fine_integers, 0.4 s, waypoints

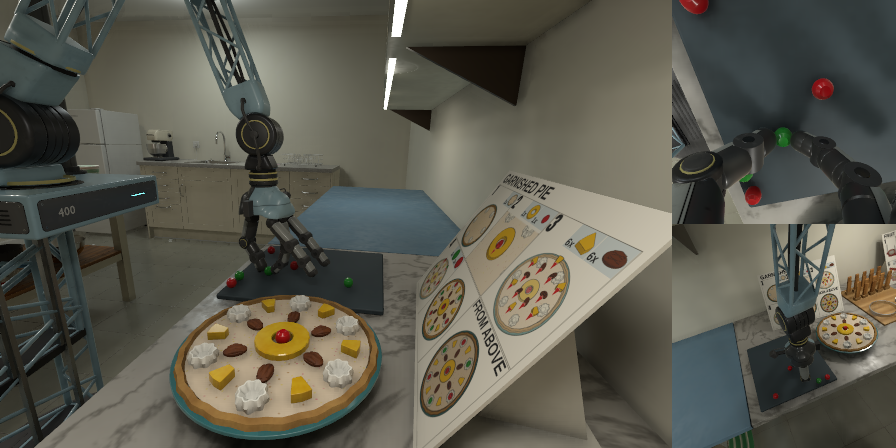R 541 30 41, 3 -1 -100, 94 -35 4, 13, tips 0 -20 176, 30 125 157, 0 17 179, -30 124 157. Camera 714 -603 305, -4 97 -25, 100 5 3
54061,3044,4080,25527,17773,294,1303,0,-1982,17649,3034,12451,15705,0,1651,17911,-3034,12433,15705

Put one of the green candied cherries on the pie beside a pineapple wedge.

54070,2843,5480,25528,17774,290,0,0,-1956,17609,3034,11839,16185,0,1359,17706,-3034,12006,16144
